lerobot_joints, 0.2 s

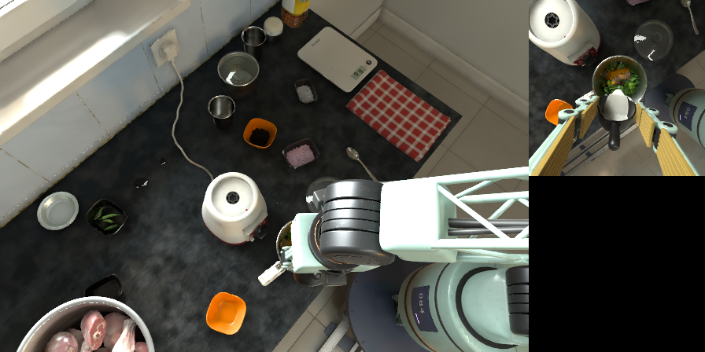R joints 11 7 125 -1 49 -100, 524 -97 213, 0 -1 -100, -100 0 0, 72. Torso joints 20. Base. Camera 654 7 966, -5 -36 -93, -100 3 4
{"j1.pos": 10.5, "j2.pos": 6.6, "j3.pos": 124.7, "j4.pos": -1.1, "j5.pos": 48.5, "j6.pos": -100.1, "grip.pos": 41, "t1.pos": 20.3, "forward.pos": 0.0, "left.pos": 0.0, "turn_left.pos": 0.0}

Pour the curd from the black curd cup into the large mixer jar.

{"j1.pos": 3.3, "j2.pos": 6.3, "j3.pos": 125.6, "j4.pos": -14.0, "j5.pos": 48.6, "j6.pos": -84.2, "grip.pos": 37, "t1.pos": 20.3, "forward.pos": 0.0, "left.pos": 0.1, "turn_left.pos": 0.0}
